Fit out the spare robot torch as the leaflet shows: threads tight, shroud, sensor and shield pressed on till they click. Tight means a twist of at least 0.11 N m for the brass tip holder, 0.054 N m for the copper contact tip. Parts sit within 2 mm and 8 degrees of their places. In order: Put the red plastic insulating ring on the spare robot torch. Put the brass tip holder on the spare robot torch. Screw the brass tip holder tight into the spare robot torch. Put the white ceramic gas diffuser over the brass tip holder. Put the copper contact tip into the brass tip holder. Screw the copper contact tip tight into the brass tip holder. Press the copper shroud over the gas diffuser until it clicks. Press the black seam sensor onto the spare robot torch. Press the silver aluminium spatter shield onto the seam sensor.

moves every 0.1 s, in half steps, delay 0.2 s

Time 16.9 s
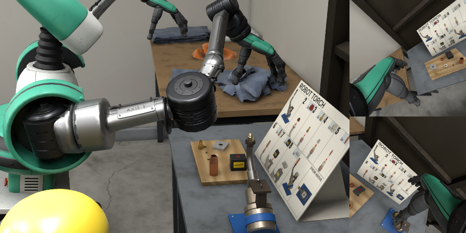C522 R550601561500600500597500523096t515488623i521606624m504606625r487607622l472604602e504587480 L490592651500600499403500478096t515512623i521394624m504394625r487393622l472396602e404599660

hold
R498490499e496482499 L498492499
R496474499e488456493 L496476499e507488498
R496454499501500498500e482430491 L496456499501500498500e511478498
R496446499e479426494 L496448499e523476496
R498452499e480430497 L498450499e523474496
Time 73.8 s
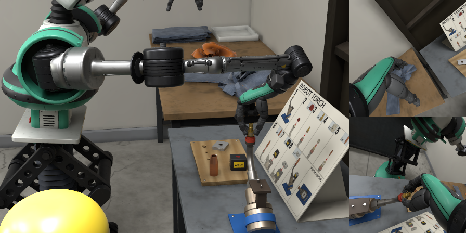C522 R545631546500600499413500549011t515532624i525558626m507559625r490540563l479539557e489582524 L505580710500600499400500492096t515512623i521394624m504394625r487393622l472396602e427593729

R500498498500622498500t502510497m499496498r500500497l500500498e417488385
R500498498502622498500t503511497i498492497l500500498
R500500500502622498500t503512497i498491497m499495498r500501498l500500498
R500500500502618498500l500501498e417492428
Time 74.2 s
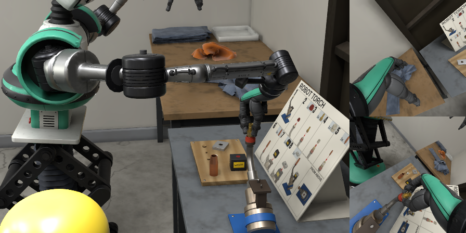C522 R545631546500600498471502596011t514533624i525558626m507559625r490540559l479540554e477580502 L505579710500600499400500492096t515512623i521394624m504394625r487393622l472396602e428593729

R500498500502612498500r500501499
R500500500502602498500r499501499
R500500500499594496500
R500500500498590498500
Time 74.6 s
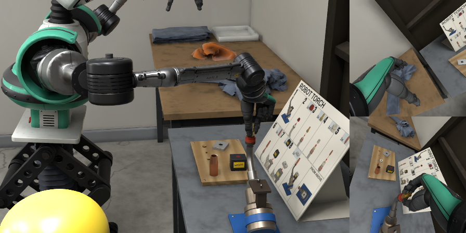C522 R545631546499600499550501587010t514533624i525557626m506558625r490541557l479541552e461578488 L505579710500600499400500492096t515512623i521394624m504394625r487393622l472396602e427593729

R500500500498590498500t505512496r500501499
R500500500500592498500e509502504
R500500500498602498500e529508515
R500500500498614498500
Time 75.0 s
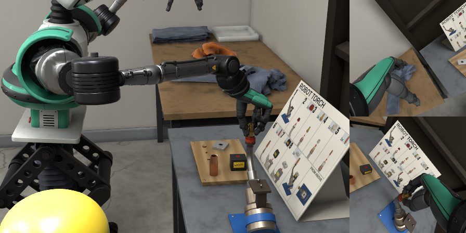C522 R545631546499600500592501540010t514533624i525557626m506558625r490542557l478541551e456576485 L505579710500600499400500492096t515512623i521394624m504394625r487393622l472396602e427593729

R500498500498622498500
R500498500498624498500e578476569
R500500500496624501500e583472584
R500498500496622501500e579472593
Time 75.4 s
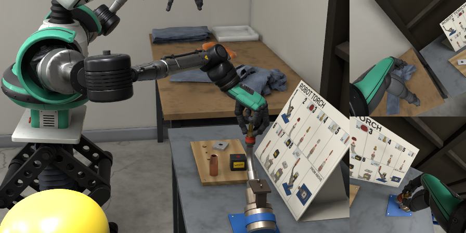C522 R545632545500600501594500466010t515533624i525557626m506558625r490542556l478541551e464576490 L505579710500600499400500492096t515512623i521394624m504394625r487393622l472396602e427593729

R500498500496622501500
R500500500496624503500e561492594
R500500500498624502500e551482598
R498498500498620500500e541484590 Le496496501
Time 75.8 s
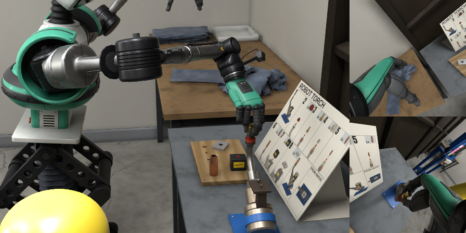C522 R545632545501600501537500407010t515532624i525557626m506558625r490542556l478541551e478572506 L505580710500600499400500492096t515512623i521394624m504394625r487393622l472396602e428593729

R498498500496584501500t504512497i497491497m501497499r500501499
R500498498498540502500
hold
Rt504511497i498491497m500497499
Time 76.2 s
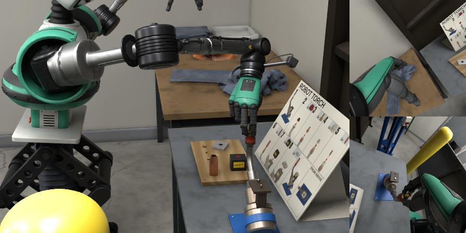C522 R545632546501600500461500408010t515533624i525557626m506558625r490542556l478541551e486570522 L505579711500600499400500492096t515512623i521394624m504394625r487393622l472396602e427593729

Rt504509497i498493497m500499499
R500500500500498500500t502506499i499496499
R500500500500496500500t500501500i500499500m500499500
R500498500500494500500t500499500i500501500m500501500
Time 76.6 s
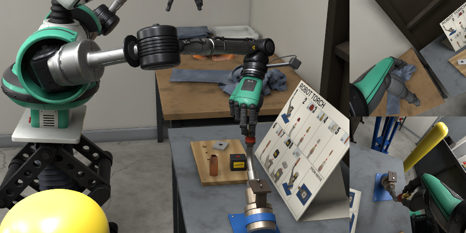C522 R545632545500600500458500409011t515532624i524557626m507558625r490543556l478541551e487570523 L505579710500600499400500492096t515512623i521394624m504394625r487393622l472396602e427593729

R500498500500494500500t500498500i500501500m500501500
R500498500500478500500t500498500i499502500m500502500
R500500500500438500500t500498500i499502500m500503500e480476469
R500500500500400500500t500494500i500511499m500508500r500498502l500499502
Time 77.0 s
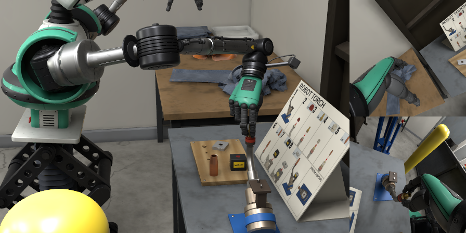C522 R545631545500600500462500408014t515530625i524559627m507559625r490543556l478541551e486570523 L505579710500600499400500492096t515512623i521394624m504394625r487393622l472396602e427593729

R500498500500382500500t500496500i500509499m500509500r500499504l501497503
R500496500500378500500t500498500i500506499m500505500r500497505l500498505e443488415
R500498500502378502500t500501500r500499506
R498500500502380502500i500499500l500500503e431508413
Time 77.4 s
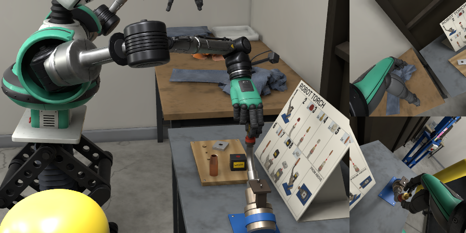C522 R545631545500600499528499404028t515525625i524568626m507568625r490541559l479539554e481566513 L505580710500600499400500492096t515512623i521394624m504394625r487393622l472396602e427593729

R500500500502380500500r500500504
R500500500502382500500l501500502
R500500498502384500500r500500502e431534436
R500500498502390500500l500500502
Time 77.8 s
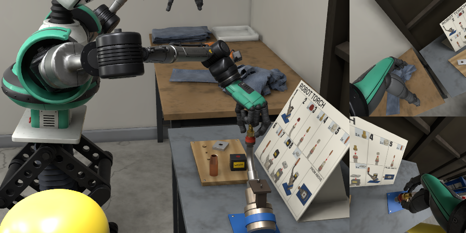C522 R545631546499600500586500448027t515526625i524568626m507568625r490540564l478539557e467567496 L505579710500600499400500492096t515512623i521394624m504394625r487393622l472396602e427593729

R502500498502400500500
R502500498502408500500l500500501
R502498500502410500500
R502500498502408502500
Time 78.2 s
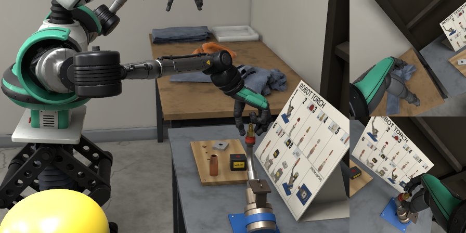C522 R545632546500600498595501530026t515526625i524567626m507568625r490540566l478539559e457573486 L505579710500600499400500492096t515512623i521394624m504394625r487393622l472396602e427593729

R504500499502408502500e529538511 Le498500500
R502500500503398504500
R500502498503388504500
R502498500504380501500
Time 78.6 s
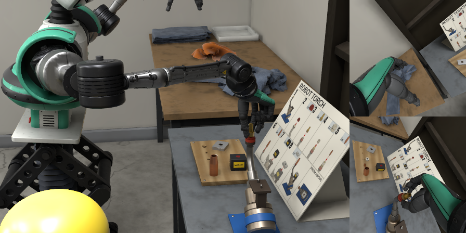C522 R545631546501600498559501581026t515526625i524567626m507568625r490540566l479539560e458578486 L505579710500600499400500492096t515512623i521394624m504394625r487393622l472396602e427593729

R500498502503378504500
R499498504503378504500
R499500504501378504500e584498612
R498500502500380502500
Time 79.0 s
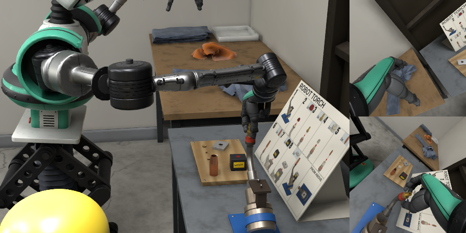C522 R546631545501600499480501598026t515526625i524567626m507568625r490540566l479539560e472583497 L505579710500600499400500492096t515512623i521394624m504394625r487393622l472396602e427593729

R498498502498384502500e559488619
R498498502498416502500
R500494500498460500500
R500496498498490500500
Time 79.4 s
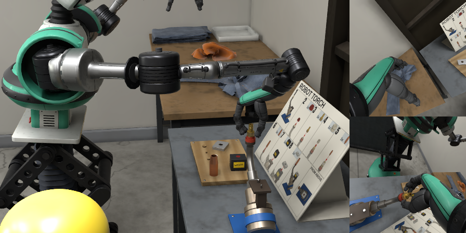C522 R545632546500600501415500553026t515526625i524567626m507568625r490540566l479539560e487583518 L505580710500600499400500492096t515512623i521394624m504394625r487393622l472396602e427593729

hold
hold
R500500500t500505500i500496500m500496500
Rt500506500i500494500m500495500
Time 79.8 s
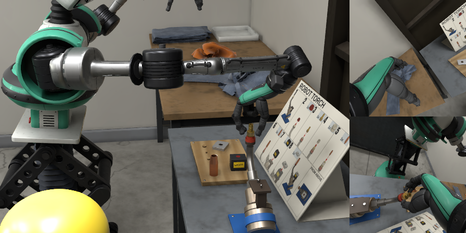C522 R545631546500600500411500545026t515526625i524567626m507568625r490540566l479539560e489582524 L505579710500600499400500492096t515512623i521394624m504394625r487393622l472396602e427593729

Rt500506500i500494500m500495500
Rt500505500i500494500m500495500
Rt500500499i500494500m500495500
Rm500495500
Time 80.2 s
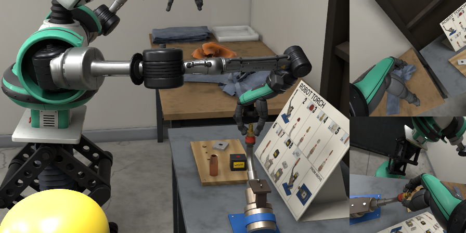C522 R545632546500600500411500545016t515531625i524561626m507563625r490540566l479539560e489582524 L505580710500600499400500492096t515512623i521394624m504394625r487393622l472396602e427593729

Ri499499499m500495500
Rt501504500i499497499m500500499
Rt501509498i499495498m500499498r500500499l500500499
Rt501512497i499493498m499498498r500500497l501500497
R500500500500514500500t501509498i499494498
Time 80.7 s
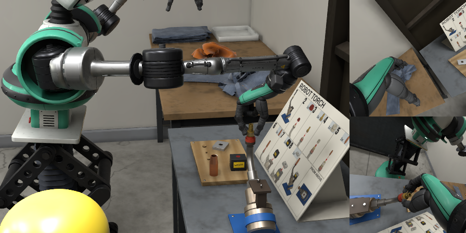C522 R545632546500600500411500545014t515530624i524559626m507558626r490540566l479539560e489582524 L505579710500600499400500492096t515512623i521394624m504394625r487393622l472396602e427593729

R500500500498556500500r500500497l501501497
R500500498498596500500m500497499r500500497l501501497e454492409
R500500498500618498500
R500500498500624498500t502509497i498493498m500497499r500500497l500500498
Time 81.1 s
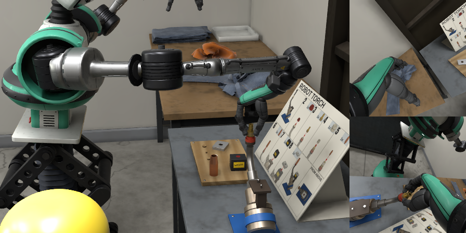C522 R545632546500600499419501558011t514532624i524559626m506558625r490540563l479539556e488583520 L505580710500600499400500492096t515512623i521394624m504394625r487393622l472396602e427593729

R500500498500624498500t502511497m500496499r500500497l500500498e415494394
R500500500502622498500i498492498l500500498
R500500500502618498500i498492497m500496498r500501498l500501498
R500500500501614496500e426488443
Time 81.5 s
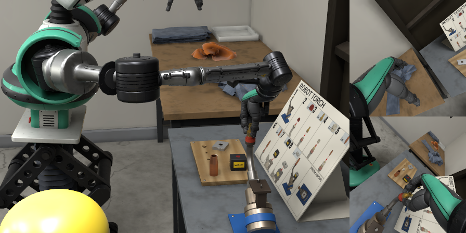C522 R546632545499600498488502599011t514533624i524559626m506558625r490540559l479540553e474581498 L505579710500600499400500492096t515512623i521394624m504394625r487393622l472396602e427593729

R500500500499606496500
R500500500499598496500m500497499r499501499l500501499
R500500500500594498500
R500500500500594500500
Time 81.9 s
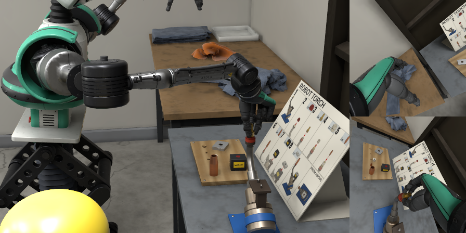C522 R545632545500600498562501578011t514533624i524558626m506558624r491541557l479541552e459578486 L505579710500600499400500492096t515512623i521394624m504394625r487393622l472396602e427592729

R500500500500596500500r500502499e509500504
R500500500500602498500
R500500500498610498500
R500498500498618498500
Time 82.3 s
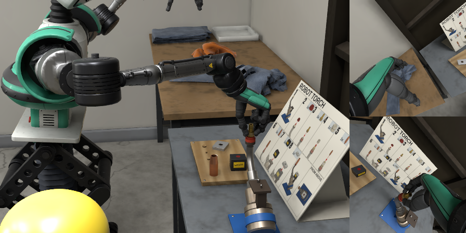C522 R545632546499600499597501525011t513533624i524558626m506558625r490542556l478542551e457577485 L505579710500600499400500492096t515512623i521394624m504394625r487393622l472396602e427592729

R500500500498622500500
R500500500498624500500e578472579
R500500500496624501500
R500498498496624501500e573488594
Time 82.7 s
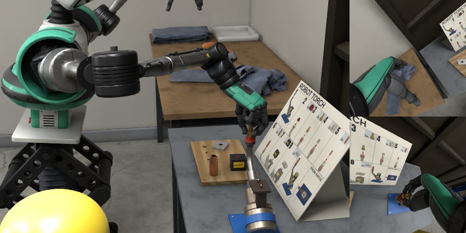C522 R545632545500600501586500449011t513533624i524558626m506558625r490543556l478542551e467575493 L505579710500600499400500492096t515512623i521394624m504394625r487393622l472396602e427593729

R500500500496624503500e561492594
R498500498498624502500t504512496i499493498e551480598
R498500498498622502500e542486594
R498498500498590500500
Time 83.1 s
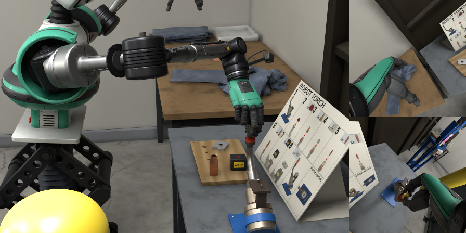C522 R545632545501600500518500402011t513532624i524558625m506558625r490543556l478542551e481572511 L505580710500600499400500492096t515512623i521394624m504394625r487393622l472396602e427593729

R498500500498544502500
hold
Rt504510498i498494498
Rt504511497m500496498
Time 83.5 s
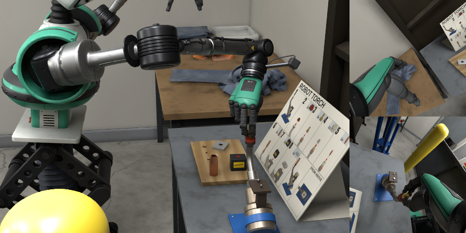C522 R545632545500600499458499409010t514533624i524558626m506558625r490543556l478542551e487570523 L505580711500600499400500492096t515512623i521394624m504394625r487393622l472396602e427593729

Rt503508498i499496499m500497499
R500498500500498500500t500502499i500499500m500499500
R500498500500496500500t499500500i501500500m500501500
R500498498500494500500t499499500i500501500m500502500
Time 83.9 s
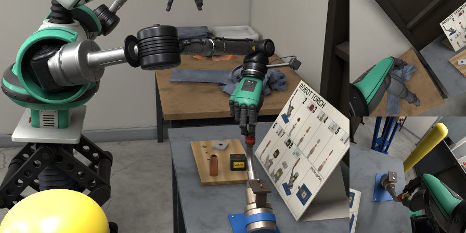C522 R545632545500600499458499409011t514532624i524558626m506558625r490543556l478542551e487571524 L505579710500600499400500492096t515512623i521394624m504394625r487393622l472396602e427593729

R500498498500480500500t500498500i500502500m500503500
R500500500502438502500t500498500i500503500m500503500e479480465
R500500500502398502500t501494499i500508499m500507500r500499502l500499501
R498498500502378502500t501495500r500497503l501497503e451470426
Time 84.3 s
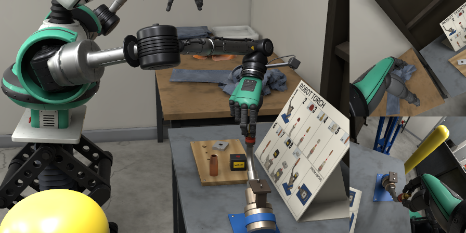C522 R545632545500600499464499407015t513530624i525559626m506560625r490543556l478542551e486570523 L505580710500600499400500492096t515512623i521394624m504394625r487393622l472396602e427593729

R498498500500376500500t501498500r500499505l500498505
R500498500500376500500i499502500r500499503
R500500500502376502500r500500502l500500502e428512408
R500500500502374502500r500499505l501500502
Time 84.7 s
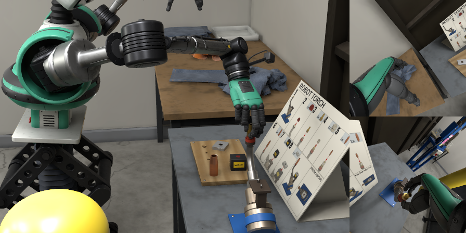C522 R545632545499600499539500408027t514525624i525567625m506567625r490541559l479539554e478565509 L505579710500600499400500492096t515512623i521394624m504394625r487393622l472396602e427593729

R500500500502376500500e422530421
R500498500502384500500
R500498498502392500500r500500502l500500502
R502500498502400502500
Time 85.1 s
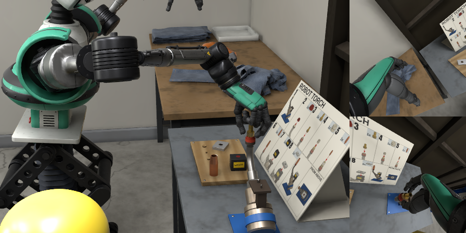C522 R545632546499600498596501470026t514526624i524567625m506567625r490540564l479539557e464569492 L505579710500600499400500492096t515512623i521394624m504394625r487393622l472396602e427593729

R504500497504406501500l500500502
R504498499504408501500
R502500498504408501500e514530501
R502498500502408502500e529540513 Le502502500
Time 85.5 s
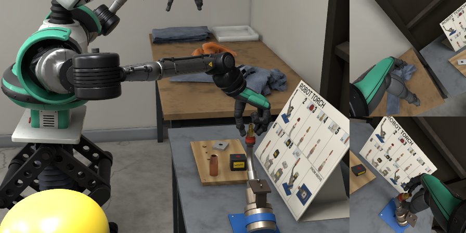C522 R545632546499600498591502541026t514526624i524567625m506567625r490540566l479539559e456575485 L505579710500600499400500492096t515512623i521394624m504394625r487393622l472396602e427593729

R502500500503402504500e548548526
R502500500503390504500
R500502500503378504500
R500500502503374504500
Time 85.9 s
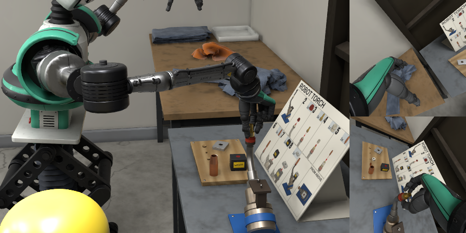C522 R546631545500600498548502588026t514526624i524567625m506567625r490540566l479539559e461582488 L505579710500600499400500492096t515512623i521394624m504394625r487393622l472396602e428593729

R499498504503396504500e577502583
R499498504503442504500
R498498500500480502500
hold
